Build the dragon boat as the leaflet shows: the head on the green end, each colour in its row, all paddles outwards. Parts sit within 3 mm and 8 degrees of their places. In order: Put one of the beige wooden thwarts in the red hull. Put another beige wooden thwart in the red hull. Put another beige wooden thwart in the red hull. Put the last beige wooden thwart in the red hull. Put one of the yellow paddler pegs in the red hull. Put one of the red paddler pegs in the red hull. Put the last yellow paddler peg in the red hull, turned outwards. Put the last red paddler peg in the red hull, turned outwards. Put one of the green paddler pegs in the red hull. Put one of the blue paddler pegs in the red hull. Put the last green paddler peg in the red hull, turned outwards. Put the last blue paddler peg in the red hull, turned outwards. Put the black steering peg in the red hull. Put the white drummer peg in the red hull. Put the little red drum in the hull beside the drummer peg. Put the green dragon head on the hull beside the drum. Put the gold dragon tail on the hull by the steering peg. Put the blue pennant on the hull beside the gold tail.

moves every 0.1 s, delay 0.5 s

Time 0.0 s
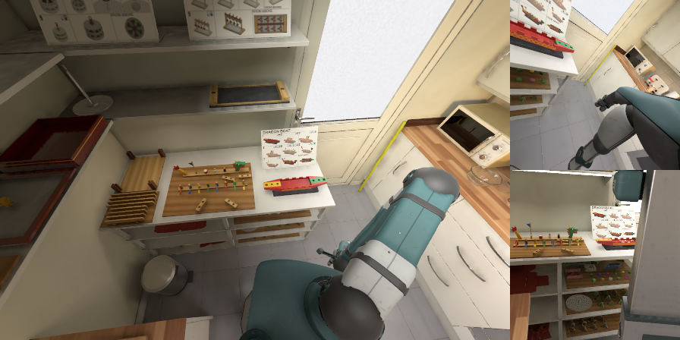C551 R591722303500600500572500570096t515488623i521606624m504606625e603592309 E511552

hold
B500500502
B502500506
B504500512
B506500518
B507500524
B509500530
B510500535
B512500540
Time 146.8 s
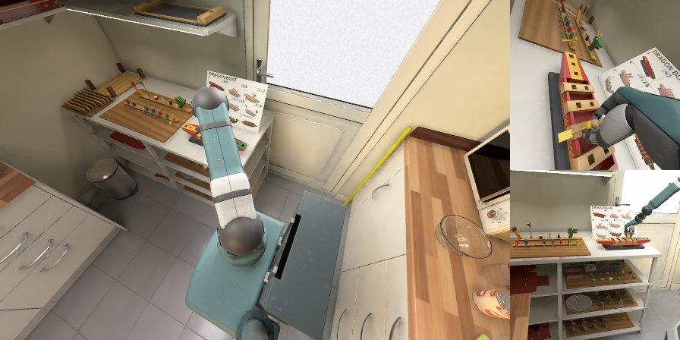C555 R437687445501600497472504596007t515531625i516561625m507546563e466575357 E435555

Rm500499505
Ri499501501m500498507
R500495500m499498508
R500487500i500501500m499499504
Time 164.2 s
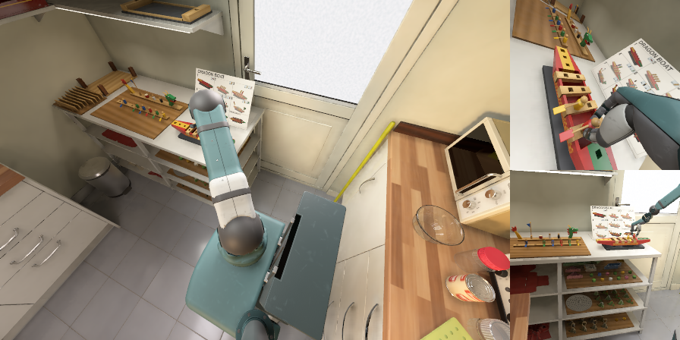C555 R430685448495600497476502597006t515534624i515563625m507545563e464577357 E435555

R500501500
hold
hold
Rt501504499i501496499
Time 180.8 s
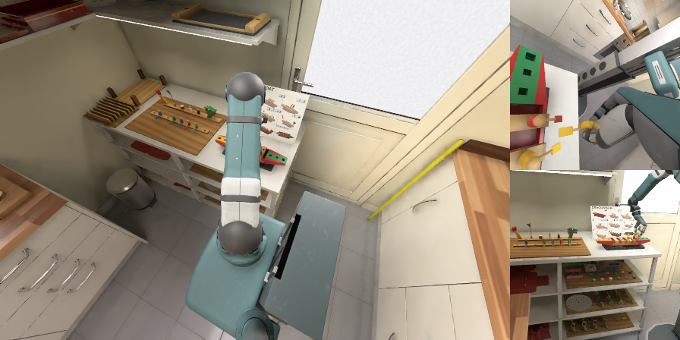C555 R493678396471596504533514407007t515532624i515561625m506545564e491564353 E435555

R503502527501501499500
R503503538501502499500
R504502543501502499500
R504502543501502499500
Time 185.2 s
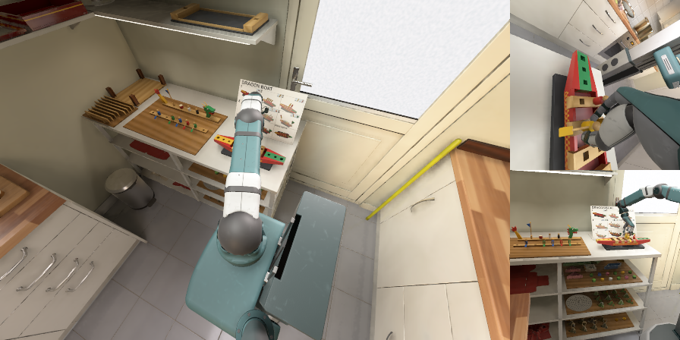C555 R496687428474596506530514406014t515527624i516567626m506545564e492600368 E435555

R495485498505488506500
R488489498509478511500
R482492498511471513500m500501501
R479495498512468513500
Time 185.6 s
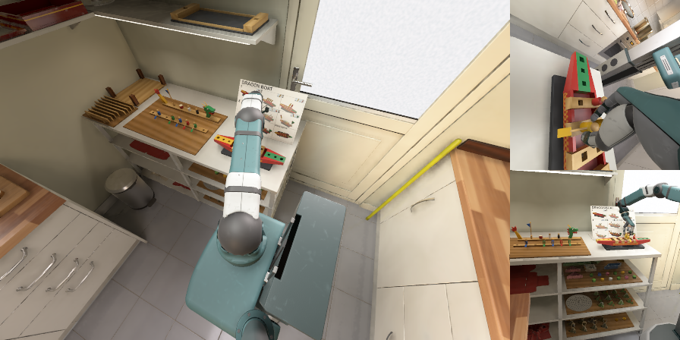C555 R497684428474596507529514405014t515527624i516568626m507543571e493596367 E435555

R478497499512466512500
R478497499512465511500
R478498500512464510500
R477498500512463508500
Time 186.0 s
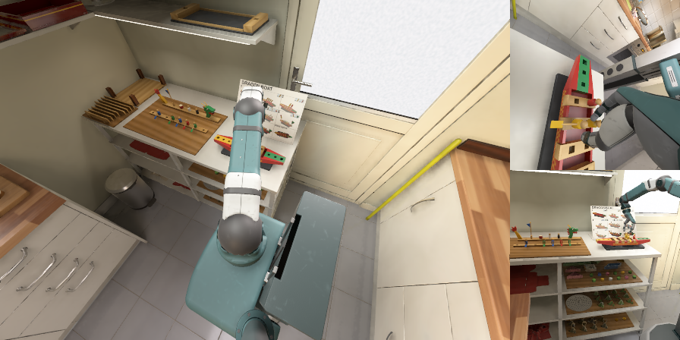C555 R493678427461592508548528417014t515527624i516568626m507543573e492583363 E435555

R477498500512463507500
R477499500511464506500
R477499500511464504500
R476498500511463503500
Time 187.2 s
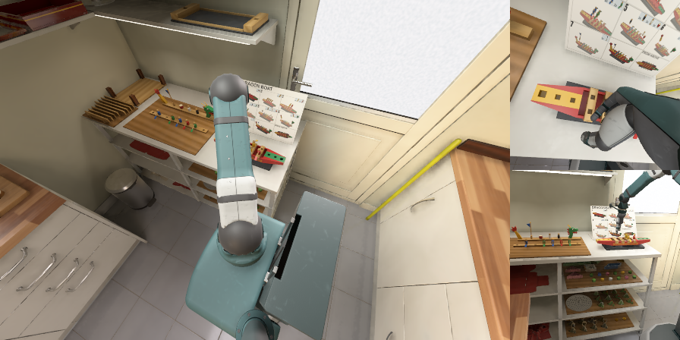C555 R462675425456582464556556560014t515527624i516568626m507544574e479564353 E435555

R474498496513464493500
R474498496513465493500
R474498496513466492500
R475498495514467491500
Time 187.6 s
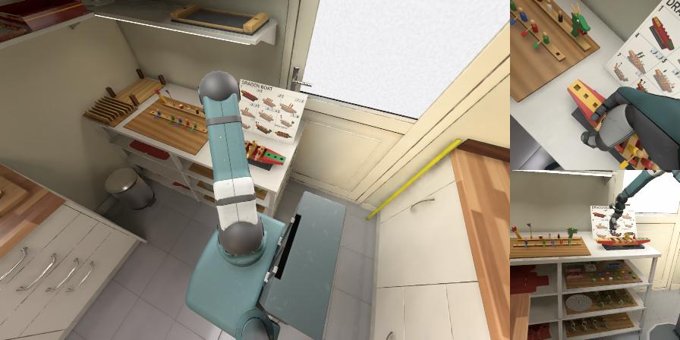C555 R452675425483591461515541590014t515527624i516568626m507544574e474561350 E435555

R479499495513471492500
R482499495510477493500
R486500496508483495500
R491500498505489497500
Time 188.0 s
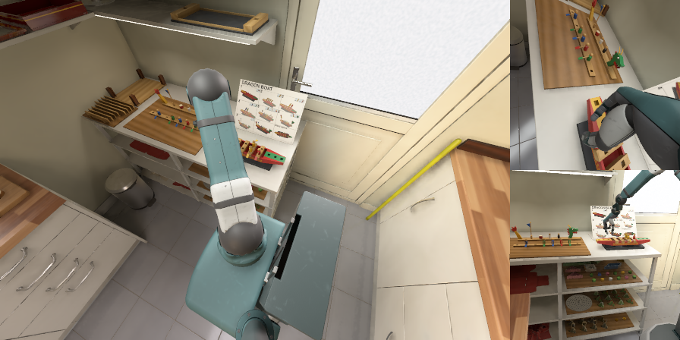C555 R442674424510597478468524592014t515527624i516568626m507544574e468558346 E435555

R495500499503494498500
hold
hold
hold
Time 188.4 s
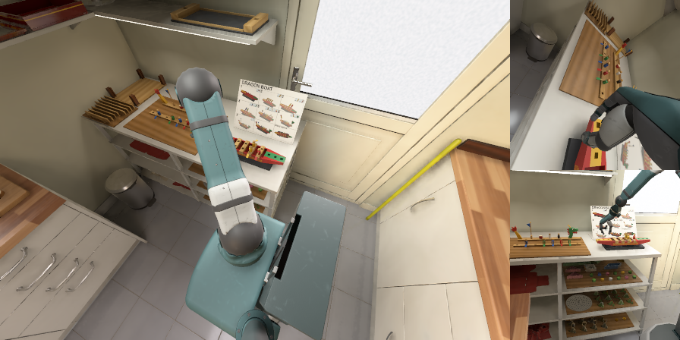C555 R435673423526597503436515575014t515527624i516568626m507544574e465556343 E435555

B502500500
B507500500
B515500500
B523500501
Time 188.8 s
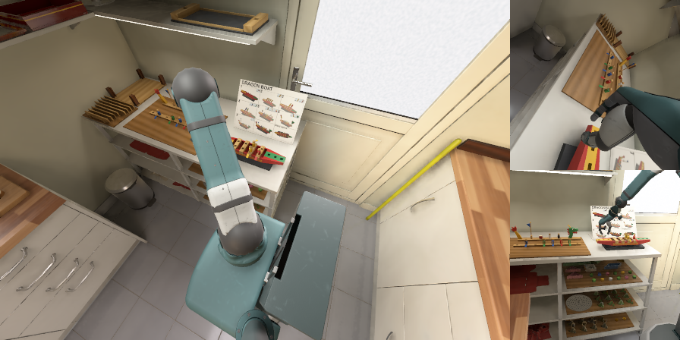C555 R433674423528596509431514571014t515527624i516568626m507544574e464556343 E435555

B531500501
B538500501
B545500501
B551500501
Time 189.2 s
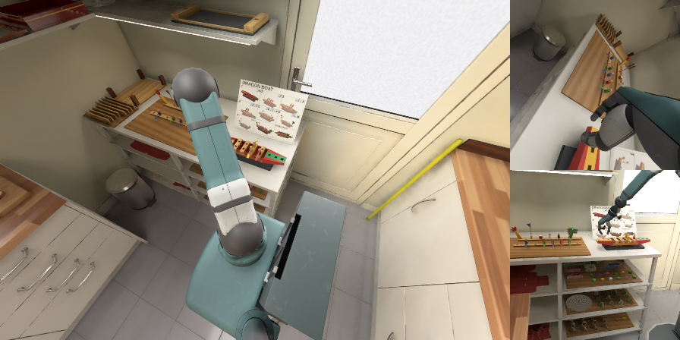C555 R433673423527596509431513571014t515527624i516568626m507544574e463556343 E435555

B556500501
B560500501
B565500502
B568500502
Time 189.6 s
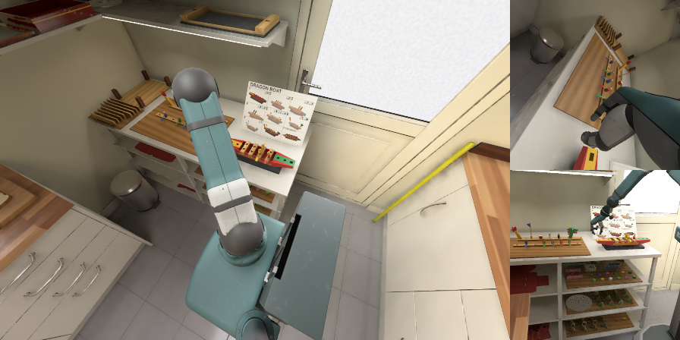C555 R433673423527596509431513571014t515527624i516568626m507544574e464556343 E435555

B570500502
B571500502
B571500502
B570500502
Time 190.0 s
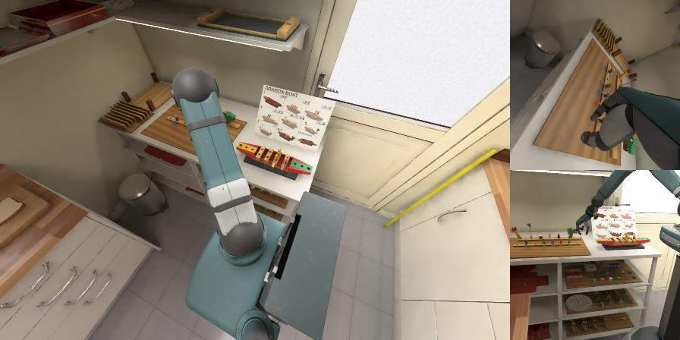C555 R433673423527596509431513571014t515527624i516568626m507544574e464556343 E435555

B569500501
B567500501
B564500501
B559500502
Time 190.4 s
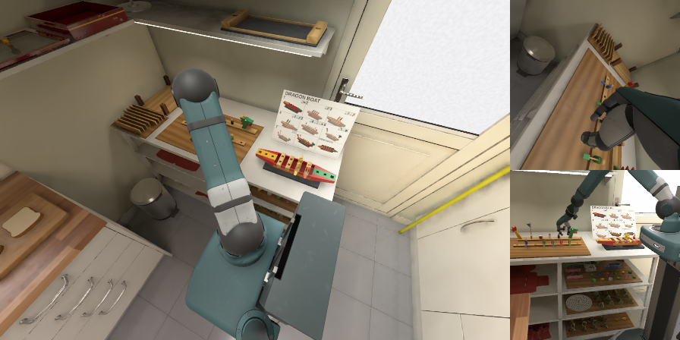C555 R433674423527596509431514571014t515527624i516568626m507544574e464556343 E435555

R501499499 B554500502
B548500501
B542500501
B535500501
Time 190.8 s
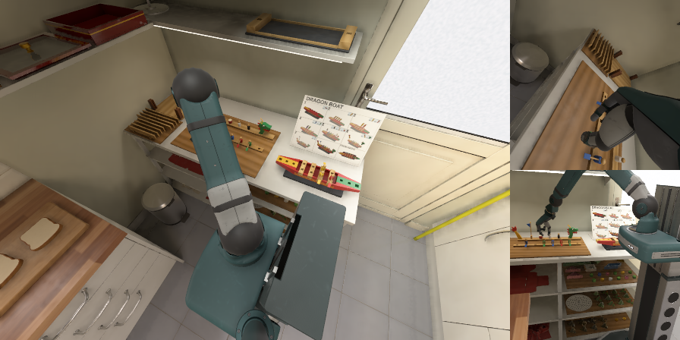C555 R433674423528596508431514571014t515527624i516568626m507544574e465556343 E435555

B528500501
B520500500
B512500500
hold
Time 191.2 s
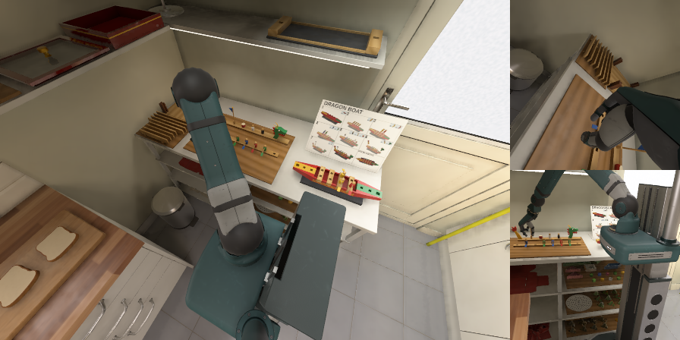C555 R433674423528596508431514571014t515527624i516568626m507544574e465556342 E435555

hold
R502500500t500499500 B500500500
R508501501500502500500t500497500i500502500
R518503503500504500500
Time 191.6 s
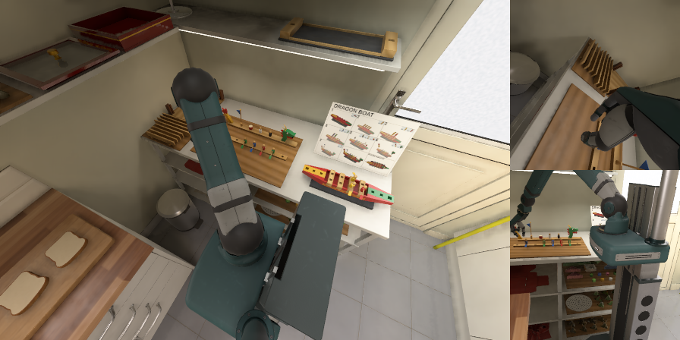C555 R433674423528596508431514571014t515527624i516568626m507544574e465556342 E435555

R533504505500506500500
R546506507500509500500
R552507508500510500500
R554507508500510500500
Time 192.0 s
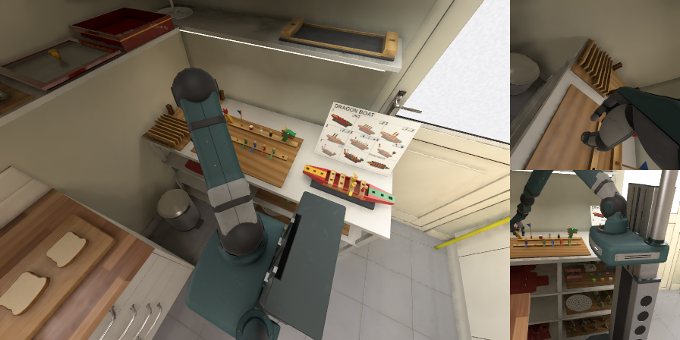C555 R435674423528596508432514572015t515526624i516568626m507544574e465556343 E435555

R555507508500511500500
R555508508500511500500
R555508508500511500500
R555507508500511500500
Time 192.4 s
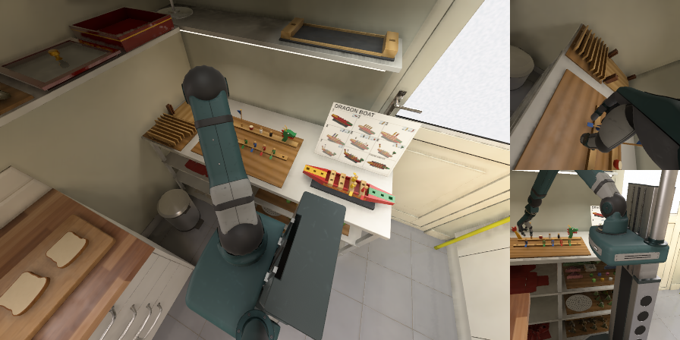C555 R452676425528596505441514579018t515524624i516570626m507544574e472556345 E435555

R556507508500510500500
R555507508500510500500
R550508507500509500500
R543508506500508500500
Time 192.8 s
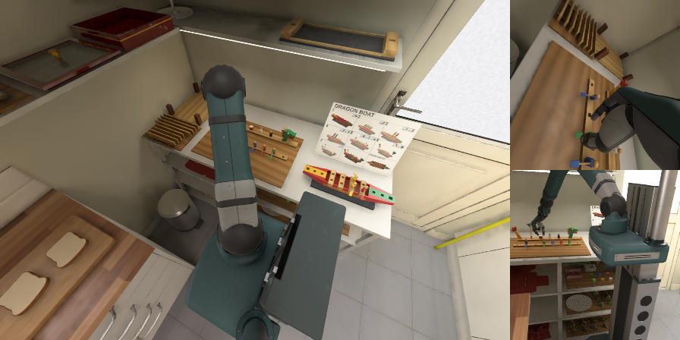C555 R475680429528596500454513588018t515524624i516570626m507544574e482557348 E435555

R533509504500506500500
R523511501501504499500
R513511500
R506509499500501500500
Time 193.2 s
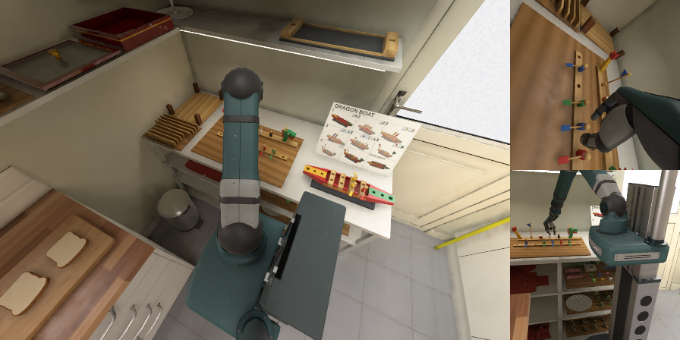C555 R497683432528596495469514594018t515524624i516570626m507544574e492561351 E435555

R502505499
hold
hold
R500500500
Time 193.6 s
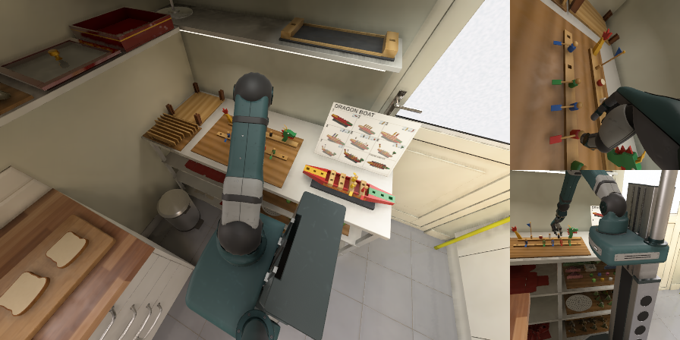C555 R507687433528596494475513596018t515524624i516570626m507544574e496564353 E435555

R500501500
R502507500
R504514499500499499500
R505519499500500499500
R506520499
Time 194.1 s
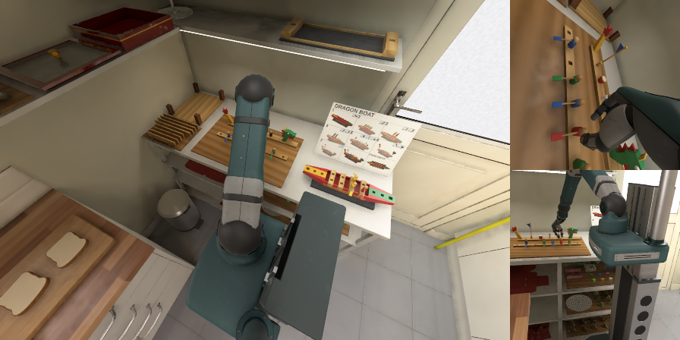C555 R508689433527596493475514596018t515524624i516570626m507544574e497565354 E435555

R505516499
R503511499
R502505499
R501502499
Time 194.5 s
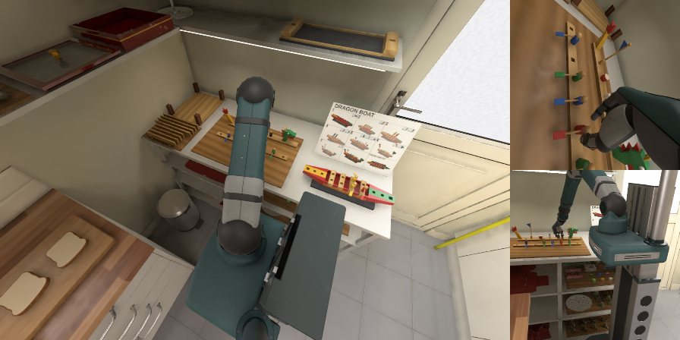C555 R509694432528596493475514596018t515524624i516570626m507544574e498569356 E435555

hold
hold
hold
R500500500500501501500t500505500i500494500
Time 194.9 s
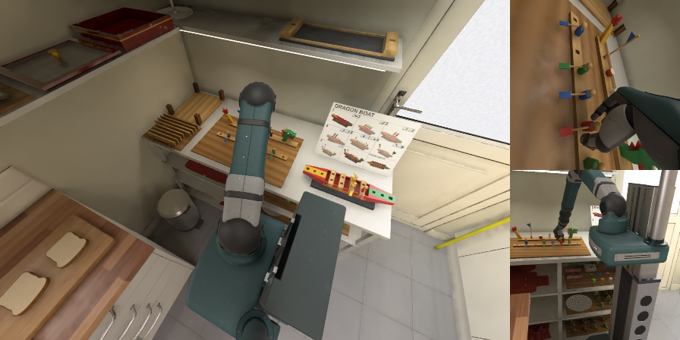C555 R511699432528596493476514596018t515524624i516570626m507544574e499572358 E435555

hold
Rt500505500i500494500
Rt500504500i500493500
Rt500504500i500494500
Rt500504500i500498499
Rt500503499i501494498
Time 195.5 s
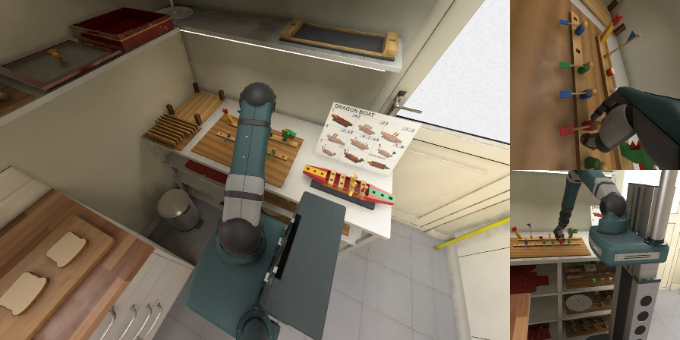C555 R511699432528596493476514596014t515526624i516567626m507544574e499573358 E435555

R500500499500501500500t500506498i501490497m500500497
Rt500507498
R500500500500500500500m500500497
R500499499t501507498m500500497
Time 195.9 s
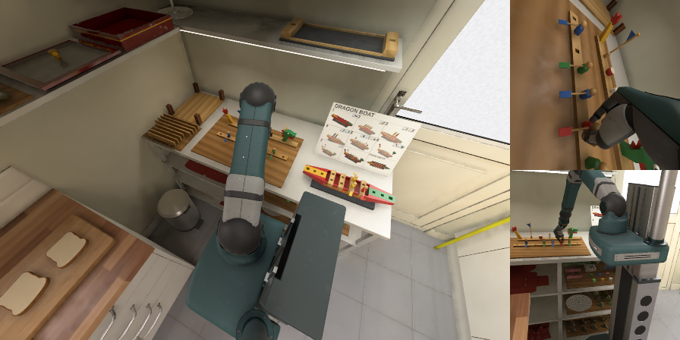C555 R511699432528596493476514596008t515530625i515562626m507544574e499572358 E435555

R500494499m500500497
R500488499m500500497
R500484499500502501500
R500482498499505503500m500500497
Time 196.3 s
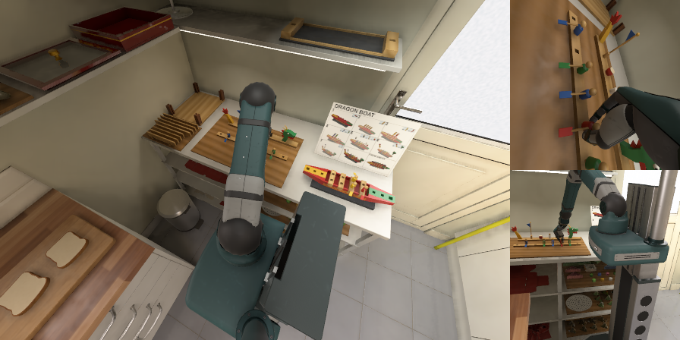C555 R511699432527596493477514596007t515530624i515561626m507544572e499573358 E435555

R500484496496512508500
R498487493493521512500m500500497
R497490491491527515500
R497491490491531515500m500501497
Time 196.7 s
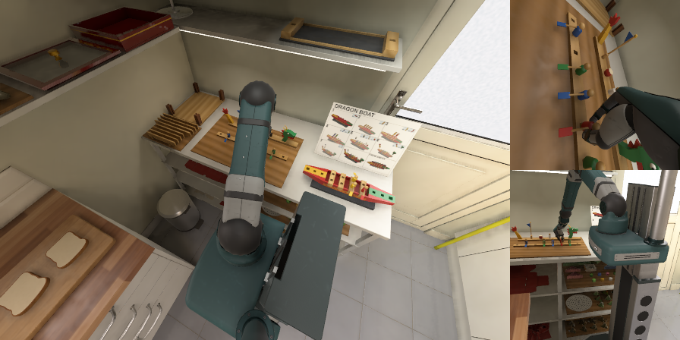C555 R511696432527596493477514596007t515531624i515560626m507544568e499569356 E435555

R498493488490532515500
R498494488490533513500
R497494488490533512500
R497495487489534511500
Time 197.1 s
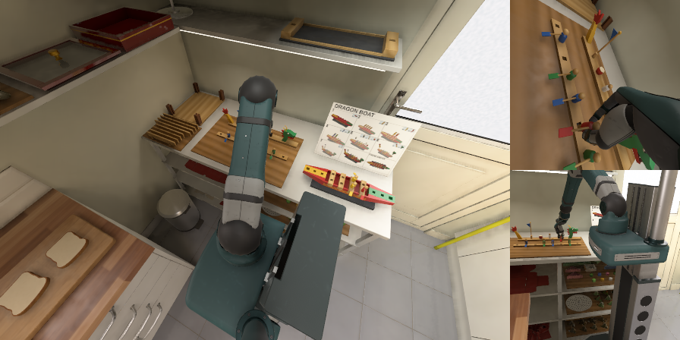C555 R510690429511598482498519598007t515531624i515560626m507544565e499565354 E435555

R497496486489534509500
R496496486489534508500
R495496486488534506500
R495496485488535505500
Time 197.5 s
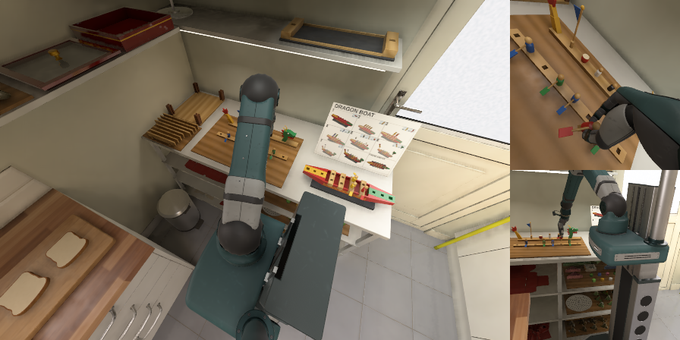C555 R507687423478593471538536585007t515531624i515560626m507545563e500564352 E435555

R495496485487535503500
R494496485487534501500
R493495485487534499500
R493495484486534498500
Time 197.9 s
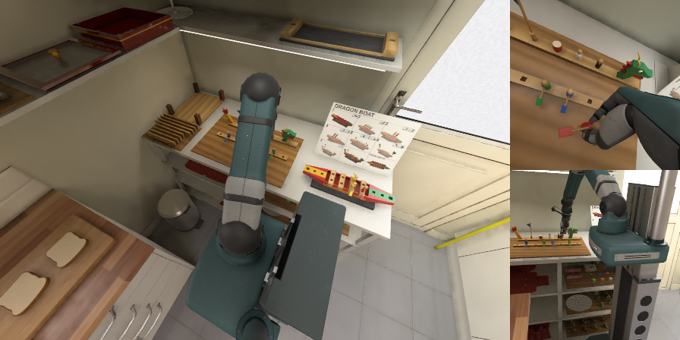C555 R504685417451584475568554550007t515531624i515560626m507545563e500563351 E435555

R493495484485534496500
R492495485485533494500
R490495485485532492500
R490494485485532490500
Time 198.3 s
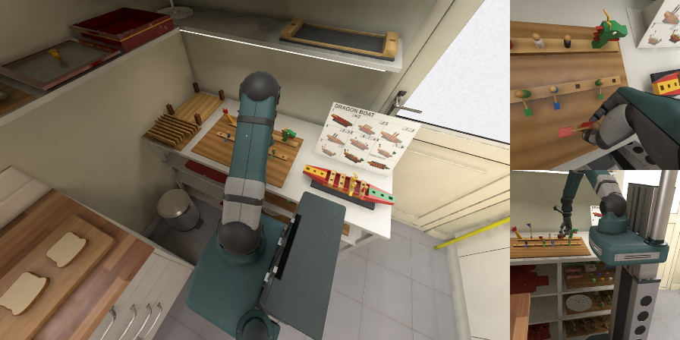C555 R501683411439578490579562499007t515531624i515560626m507545563e499562351 E435555

R491494486485530488500
R492495488486527488500
R493496490489522489500
R494497492491516490500
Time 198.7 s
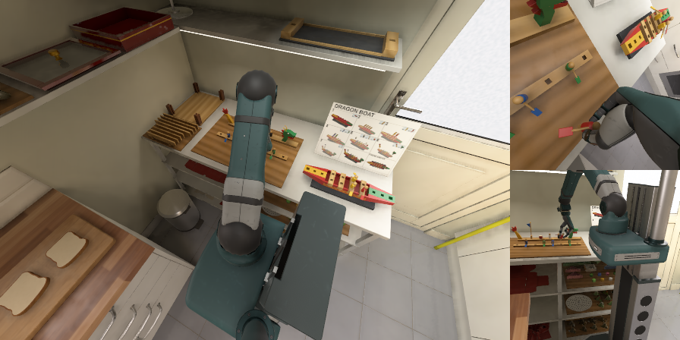C555 R498680405443582504569550448007t515531624i515560626m507545563e497561351 E435555

R496498494493511493500
R498499497496506496500
R499499499498503498500
hold
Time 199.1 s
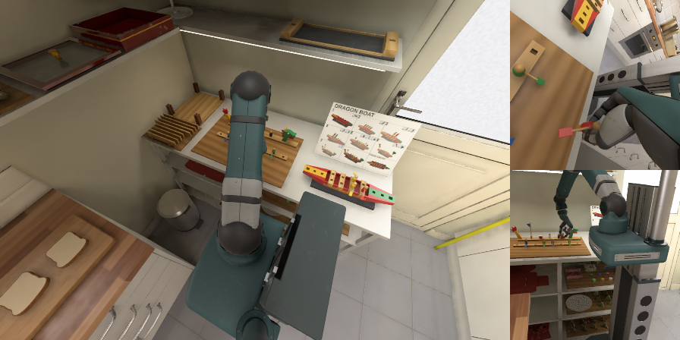C555 R495678399461592507545525414007t515531624i515560626m507545563e493563352 E435555

hold
hold
B496500500
B490500500
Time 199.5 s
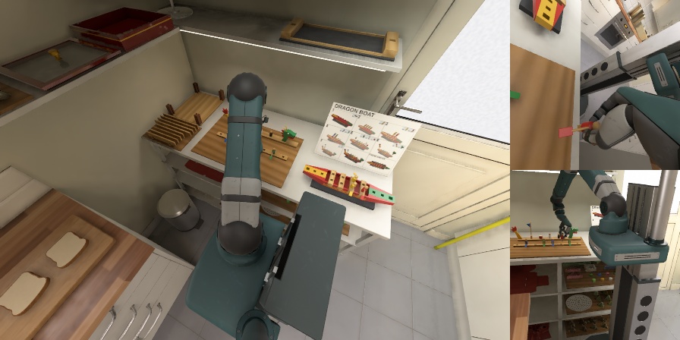C555 R494678397471595504534514407007t515531624i515560626m507545563e492564353 E435555

B483500500
B476500499
B469500499
B463500499
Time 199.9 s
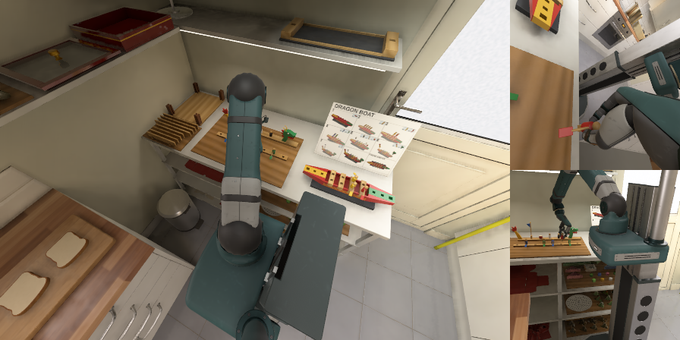C555 R494678397471596504533514407007t515531624i515560626m507545563e492564353 E435555

B457500499
B450500499
B445500499
B441500498
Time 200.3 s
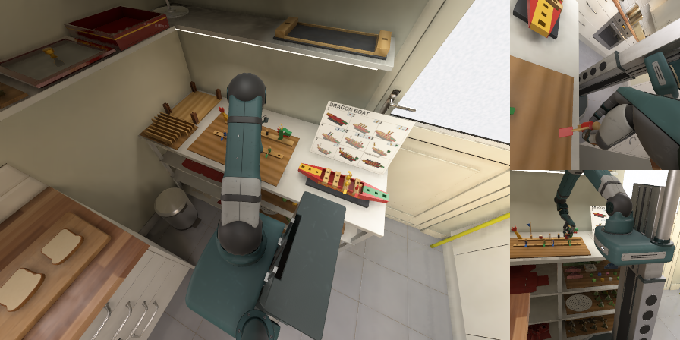C555 R494678397471596504533514407007t515531624i515560626m507545563e492564353 E435555

B438500498
B434500498
B432500498
B429500498
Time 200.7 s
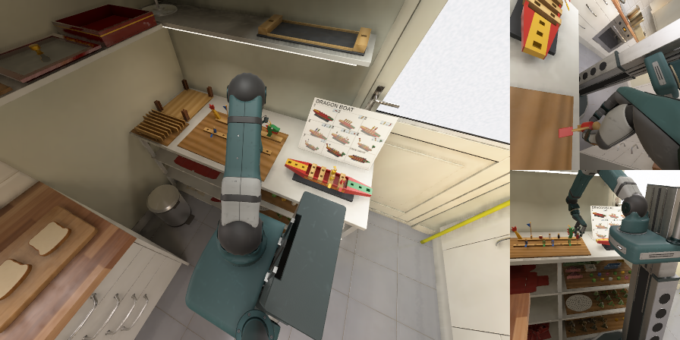C555 R494678397471596504533514407007t515531624i515560626m507545563e492564354 E435555

B429500498
B428500499
B428500499
B428500498
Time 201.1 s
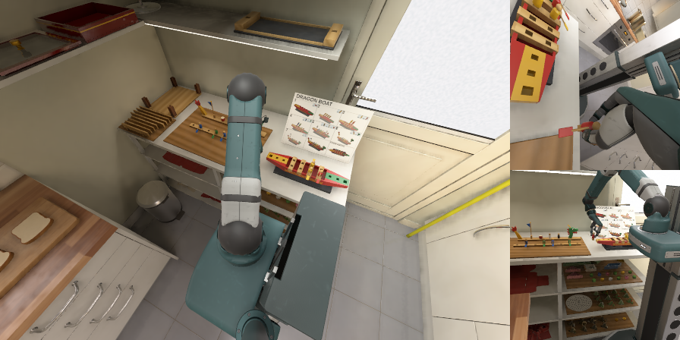C555 R494678397471596504533514407007t515531624i515560626m507545563e492564354 E435555

B431500498
B433500498
B437500498
B440500498
